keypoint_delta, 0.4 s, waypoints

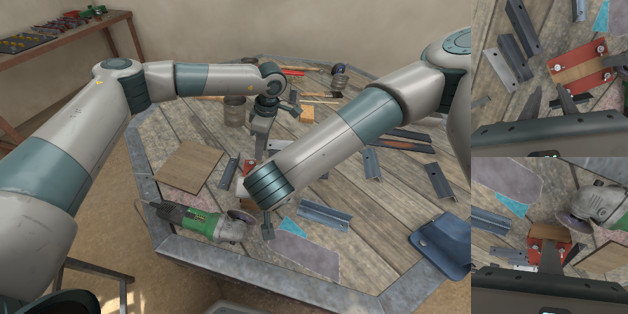R 72 522 334, 6 87 49, -99 -1 13, 0. L 87 509 496, 0 100 0, -38 0 -92, 40. Base. Head 11 47. Camera 598, 0 73 68, 100 0 0

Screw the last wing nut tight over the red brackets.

R499507501502502498502502498 L490500466499500498501500498 B500500500 E499500
